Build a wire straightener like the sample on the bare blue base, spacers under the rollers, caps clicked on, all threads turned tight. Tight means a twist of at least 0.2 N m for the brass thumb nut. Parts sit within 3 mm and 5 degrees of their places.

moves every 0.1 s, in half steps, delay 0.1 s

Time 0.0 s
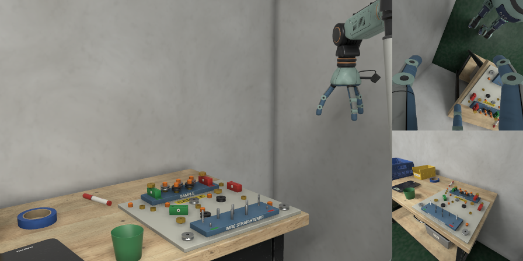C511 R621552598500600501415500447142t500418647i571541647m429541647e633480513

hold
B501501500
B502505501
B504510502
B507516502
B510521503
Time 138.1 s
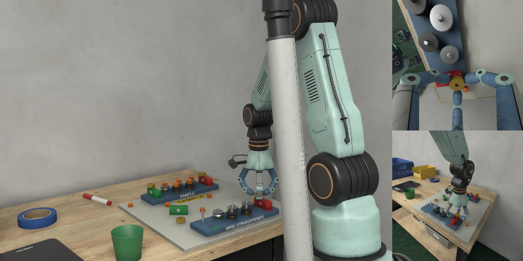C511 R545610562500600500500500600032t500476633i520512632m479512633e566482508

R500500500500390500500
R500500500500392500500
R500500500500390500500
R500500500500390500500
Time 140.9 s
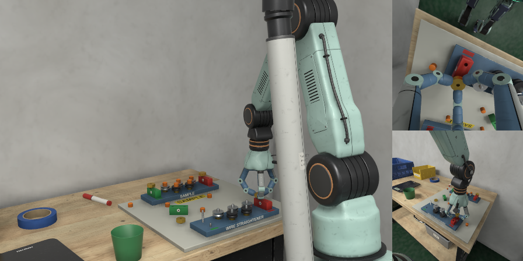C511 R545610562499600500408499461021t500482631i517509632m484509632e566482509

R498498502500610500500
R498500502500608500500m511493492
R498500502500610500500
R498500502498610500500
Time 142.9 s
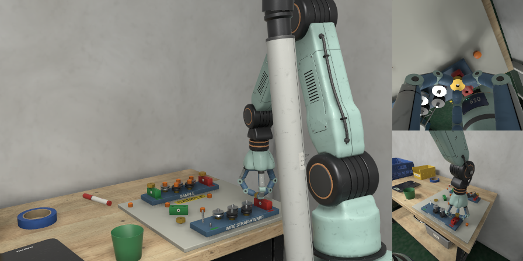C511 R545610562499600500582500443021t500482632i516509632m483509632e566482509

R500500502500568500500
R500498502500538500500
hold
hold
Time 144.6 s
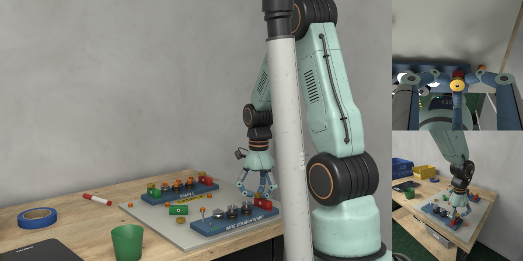C511 R545610562500600500598500522031t500477632i520511632m479511632e566482509

R500500500500390500500
R500500500500390500500
R500500500500390500500
R500500500500392500500
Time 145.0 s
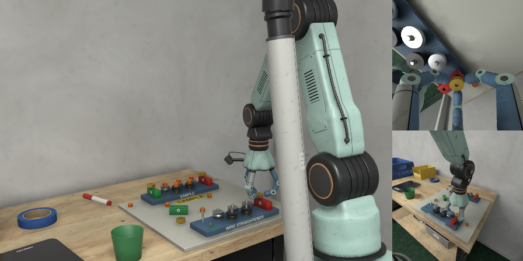C511 R545610562500600500550500587032t500476633i520511632m479512632e566482509

R500500500500390502500
R500500500500390502500
R500500500500390500500
R500500500500392500500
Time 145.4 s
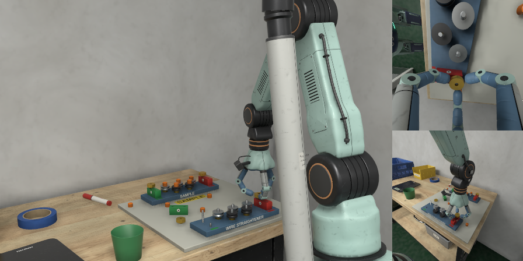C511 R545610562499600500470500595032t500476633i520511632m479512632e566482509

R500500500500390500500
R500500500500390500500
R500500500500390500500
R500500500500390500500
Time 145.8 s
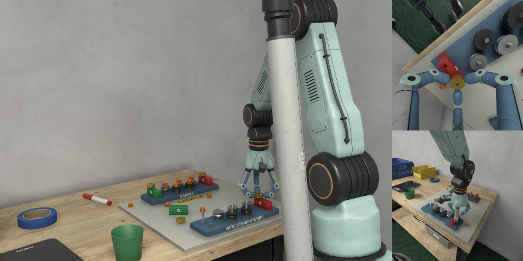C511 R545610562500600500410500544032t500476633i520511632m479512632e566482509

R500500500500390500500
R500500500500390502500
R500500500500392502500
R500500500500390500500
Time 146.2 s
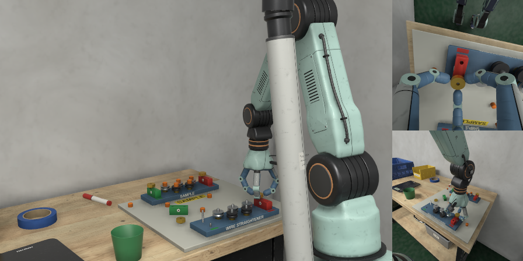C511 R545610562500600500407499464032t500476633i520511632m479512632e566482509

R500500500502390500500
R500500500502390500500
R500500500500392500500
R500500500500410500500
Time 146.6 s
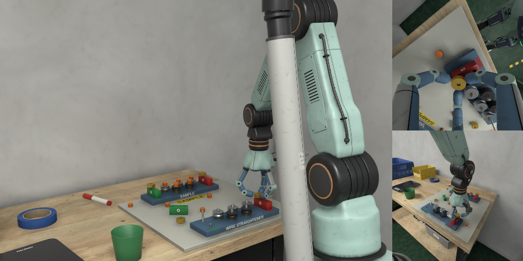C511 R545610562500600500463500407032t500476633i520511632m479512632e566482509

R500500500500434500500t500505500i496498500m504497500
R500500500500466500500
Rt500505500i496498500
Rt500504500i500501500m504498500
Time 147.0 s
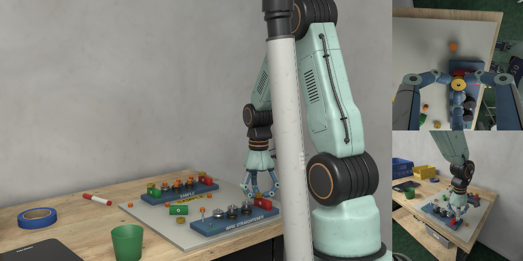C511 R545610562500600500512500401026t500479633i519511633m482510633e566482509

R500500500500506500500t500504500i501500500m500501500
R500500500500528500500t500499499i498499499m501500499
R500500500500554500500t500502497i492495496m506496496
R500500500500580500500t500506495i487493492m511493492
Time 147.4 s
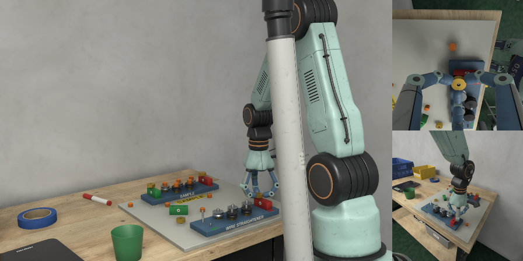C511 R545610562500600500504500400024t500482633i519511633m483511633e566482509

R500500500500600500500t500506497i489495494m510493494
R500500502500608500500t500506496i489495493m510493493
R500500502500612500500t500507496i487495492m511493493
R500500502500610500500t500508495i486494491m512492492
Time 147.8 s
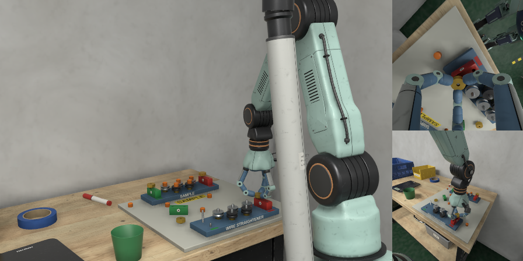C511 R545610562500600500439500421021t500482632i517509632m484509632e566482509

R498500502500610500500
R498500502500608500500
R498500502498608500500m512493492
R498500502498612500500
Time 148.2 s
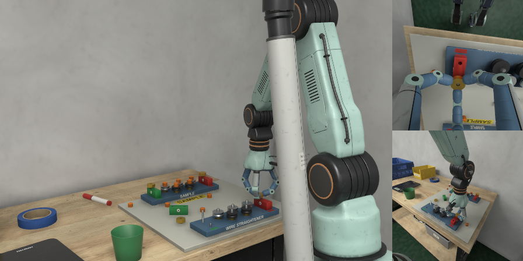C511 R545610562499600500400500491021t500482632i517509632m484509632e566482508

R498500502500610500500
R498500502500610500500
R498500502500610500500
R497500504500610500500
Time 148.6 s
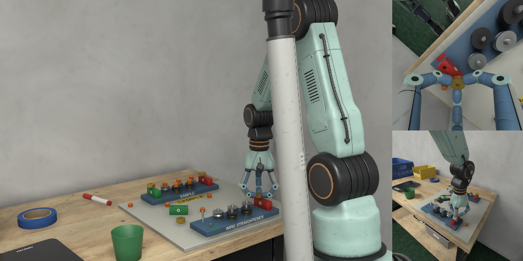C511 R545610562499600500426500568021t500482632i517509632m484508632e566482509

R497500504500612500500
R497500504500612500500
R497500504500612500500
R498500502500610500500
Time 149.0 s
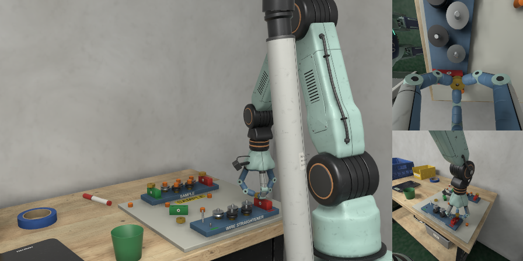C511 R545610562500600500500500600021t500481632i516508632m483508632e566482509

R498500502500610500500
R499500504500612500500
R499500504500612500500
R497500504500610500500
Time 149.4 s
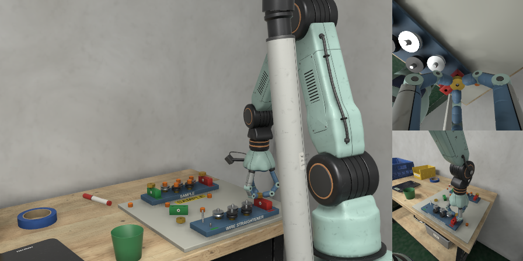C511 R545610562499600500573500568021t500481632i516509632m483508632e566482509

R497500504500612500500
R500500502500612498500
R500500502500610498500
R500500502500608500500
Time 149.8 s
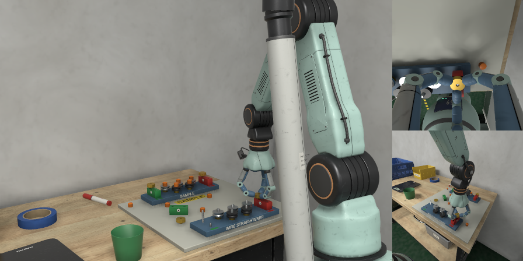C511 R545610562500600500600500491021t500482632i516509632m483508632e566482509

R500500502500608500500
R500500502500592500500
R500500502500568500500
R500500502500538500500
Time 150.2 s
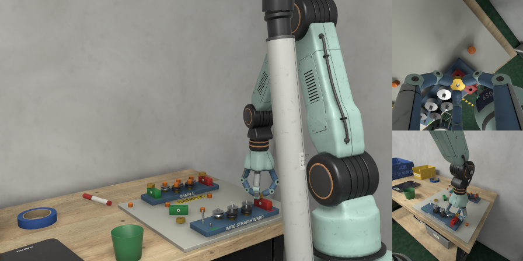C511 R545610562500600500566500425021t500482632i516509632m483508632e566482509

hold
hold
Rt500506497i491495494m511495494
R500500502500496500500t500502499i497498498m504498498
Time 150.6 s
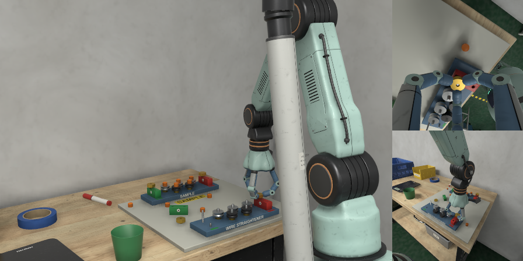C511 R545610562499600500552500415021t500482632i516509632m483508632e566482509

R500500502500490500500t500499500i501500500m499500500
R500500502500482500500t500497500i502501500m497501500
R500500502500466500500t500495500i503502500m497502500
R500500502500444500500
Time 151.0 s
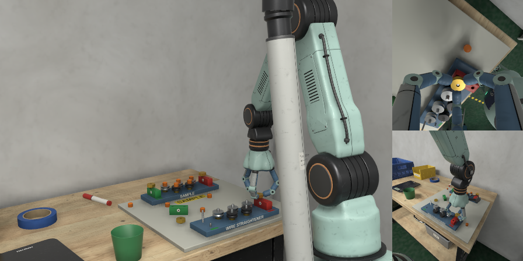C511 R545610562500600500561500420025t500480632i518510632m481509633e566482509

R500500500500420500500t500498500
R500498500500400500500
R500498500500392500500
R500500500500392502500i501500500m500501500
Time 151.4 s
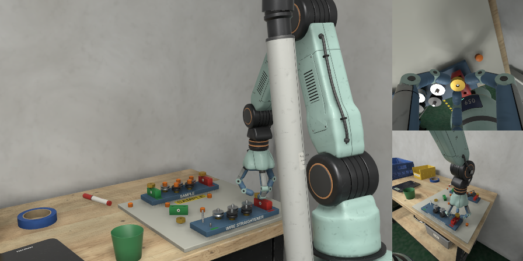C511 R545610562500600500596500472030t500477632i520512632m479511633e565482509

R500500500500392502500
R500500500500390500500t500499501
R500500500500390500500
R500500500500390500500
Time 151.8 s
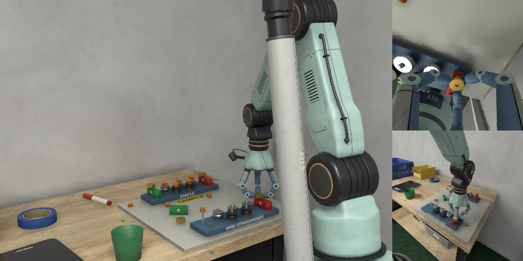C511 R545610562500600500586500551031t500477632i520512632m479511633e566482509

R500500500500390502500
R500500500500390502500
R500500500500390500500
R500500500500390500500
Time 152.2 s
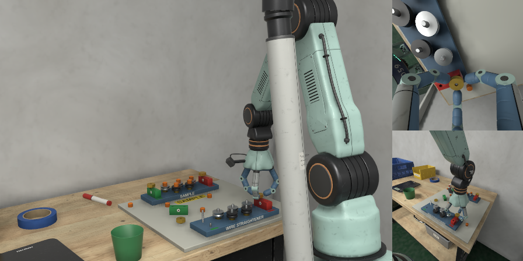C511 R545610562500600500521500598031t500476633i520512632m479511633e566482509

R500500500500390500500
R500500500500390500500
R500500500500390502500
R500500500500392502500
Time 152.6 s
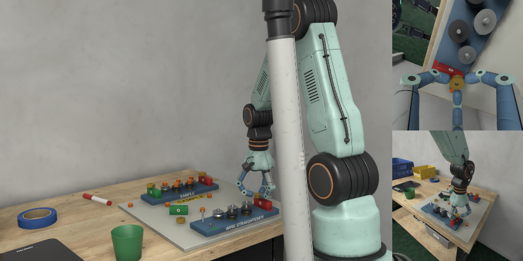C511 R545610562500600500443500582031t500476633i520512632m479511633e565482509

R500500500500388500500
R500500500500390500500
R500500500500390500500
R500500500500392500500
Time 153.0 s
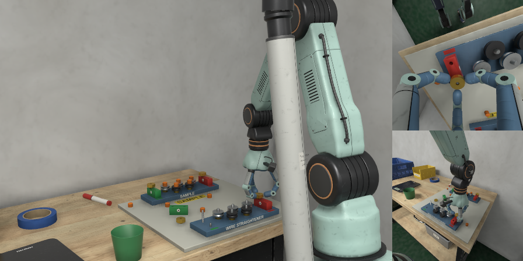C511 R545610562500600500401500514031t500476633i520512632m479511633e566482509

R500500500500390500500
R500500500500390502500
R500500500500388502500
R500500500502390500500
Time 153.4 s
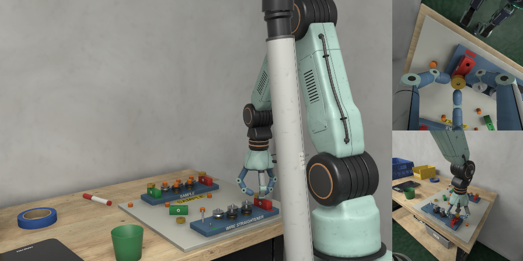C511 R545610562499600499422499437031t500476633i520512632m479511633e566482509

R500500500502390500500
R500500500500394500500
R500500500500412500500
R500500500500434500500t500505500i496498500m505498500
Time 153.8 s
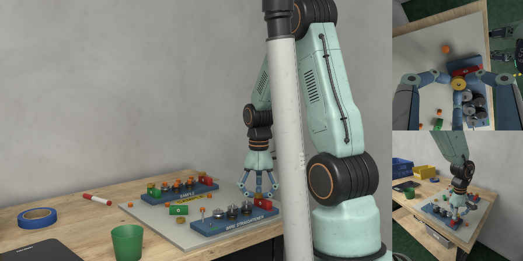C511 R545610562500600500491500400031t500476633i520512632m479511633e566482509

R500500500500464500500
Rt500505500i496498500
R500500500500502500500t500504500i501500500m501500500
R500500500500508500500t500503500i501500500
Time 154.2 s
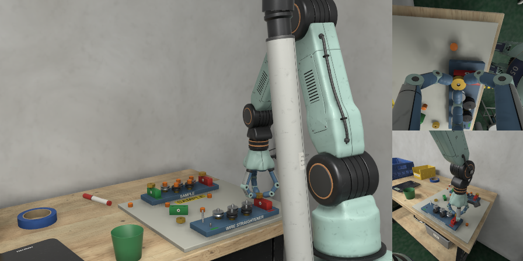C511 R545610562500600500513500401024t500481633i518511633m483510633e565482509

R500500500500524500500t500501499i496498498m504497498
R500500500500546500500t500505495i488493492m512493492
R500502500500572500500t500510492i481490487m518489487
R500500500500592500500t500512492i481490486m518489486
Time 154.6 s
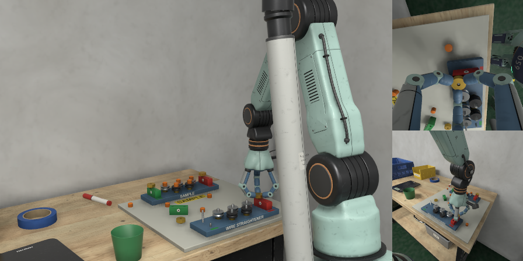C511 R545610562500600500488500401021t500483632i518509632m484509632e566482509

R500500502500600500500t500511493
R500500502500598500500i482491488
R500500502500600500500
R498500502500600500500
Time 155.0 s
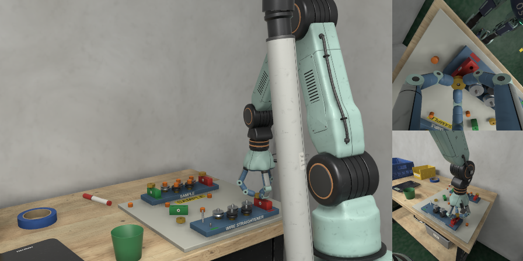C511 R545610562500600500424500435021t500483631i517509632m484509632e566482509

R498500502500600500500
R498500502500602500500
R498500502500600500500
R498500502500596500500
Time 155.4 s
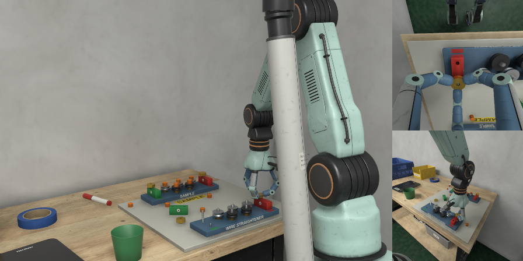C511 R545610562500600500400500504021t500482632i517509632m484509632e566482509

R498500502500582500500
R497500504500566500500
R497500504500562500500
R497500504500564500500
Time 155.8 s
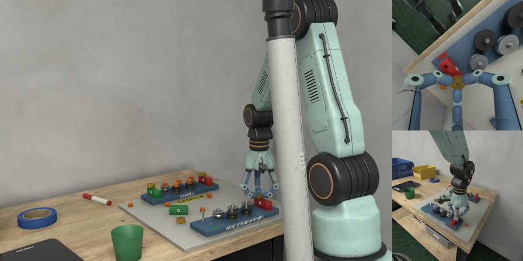C511 R545610562500600500419500558021t500482632i517508632m484508632e566482509

R497500504500566500500t500512492i481493488m517491487
R497500504500568500500
R497500504500566500500
R497500504500566500500
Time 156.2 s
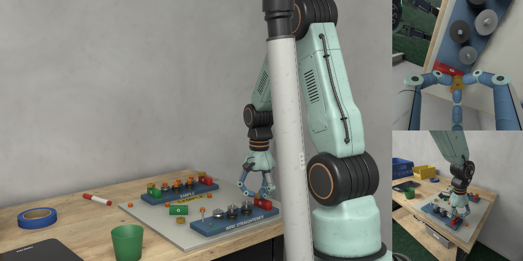C511 R545610562500600500457500590021t500482632i517508632m484508632e566482509

R497500504500568500500
R497500504500568500500
R497500504500568500500
R497500504500568498500
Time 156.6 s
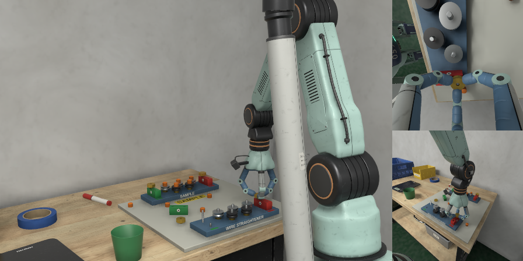C511 R545610562499600499506501600021t500482632i517508632m484508632e566482509

R497500504500568498500
R497500504502568500500
R497500504502568500500
R497500505500566500500
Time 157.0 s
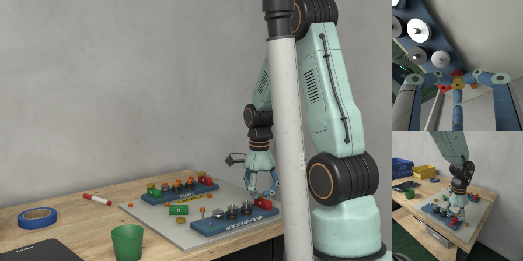C511 R545610562499600500553500585021t500482632i518507632m485510632e566482509

R497500505498550500500i480496487m516488486
R499502506500534500500
R499502504500526500500i479499487m515484486
R499502504500524500500
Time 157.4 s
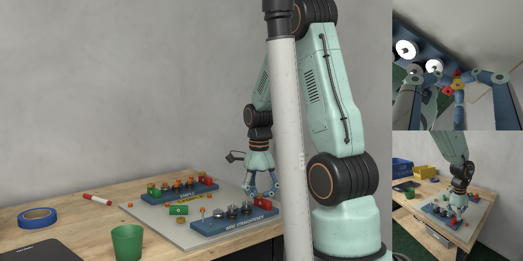C511 R545610562499600500578500563022t500482632i519504632m486513632e566482509

R499502504500522500500
R499500504500522500500i478502487m513481485
R499500504500524500500
R500500502500524500500i477504487m513480485
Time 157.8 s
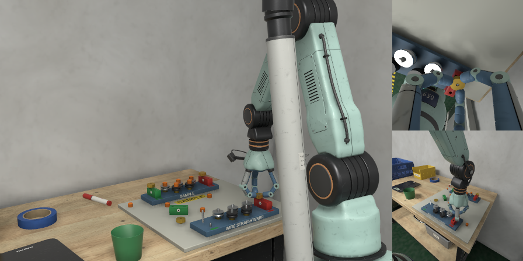C511 R545610562499600500587501549022t500482631i519503632m486514632e566482509

R500500500500492500500
Ri477505487m513479485
hold
hold
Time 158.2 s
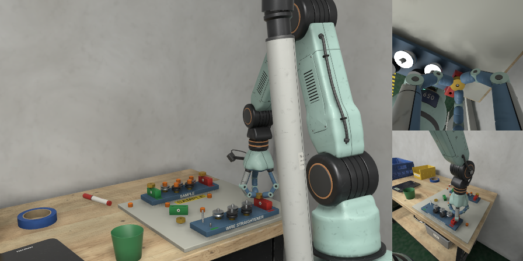C511 R545610562499600500586501551021t500483631i517504632m483511633e566482509

Ri478505487
Rt500507496i486501493m510488492
Rt500501499i497501499m502498499
Rt500498500i501501500m499501500
Rt500496500i503502500m497502500
Rt500495500i504503500m496502500
hold
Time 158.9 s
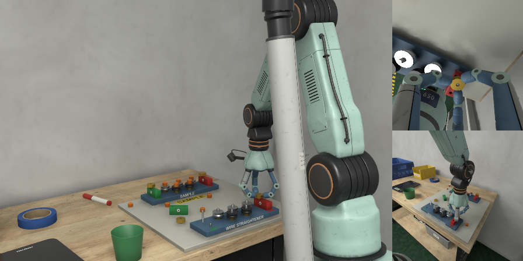C511 R545610562499600500586501550026t500480631i520505632m481512633e566482509

Ri503503500
Rt500499501i501504501
Rt500499501i500504500
R500496500t500499501i499504500m500499499
